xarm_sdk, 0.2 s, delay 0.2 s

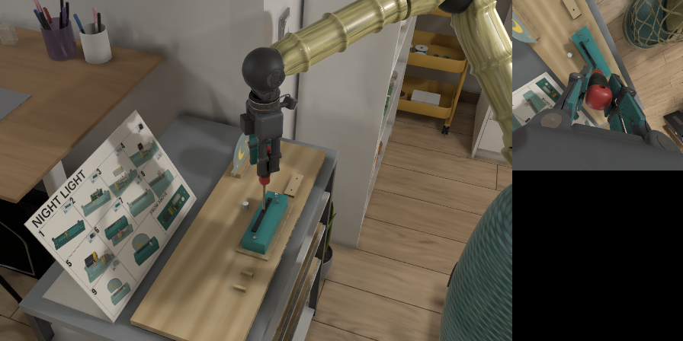R 646 78 266, -2 0 -100, -82 58 1, 31. Camera 174 845 1026, 41 -63 -66, -84 -54 0
arm.set_servo_cartesian([646.3, 78.1, 265.8, 179.2, -0.6, -125.4])
arm.set_gripper_position(236)

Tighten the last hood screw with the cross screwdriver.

arm.set_servo_cartesian([653.9, 41.9, 266.0, 179.3, -0.9, -74.1])
arm.set_gripper_position(1)
